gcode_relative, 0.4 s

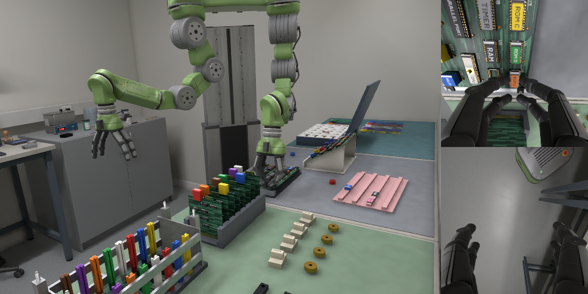R 228 -519 140, 0 0 -100, 57 82 0, 126, tips 18 -74 147, 18 74 147, -18 74 147, -18 -74 147. L 445 -17 44, 14 -15 -98, 71 70 0, 13, tips 18 15 147, 18 -15 147, -18 -11 146, -18 12 146. Base. Camera 1348 -353 425, -95 19 -26, 21 98 -6

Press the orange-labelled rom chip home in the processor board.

T2 G91 G1 X0.0 Y0.0 Z0.0 A0.0 B0.0 C0.0 S22.6
T2 M100 (thumb) 0.0 4.8 0.1
T2 M100 (index) 0.0 -4.7 0.0
T2 M100 (middle) 0.0 -5.6 0.0
T2 M100 (ring) 0.0 5.3 -0.1
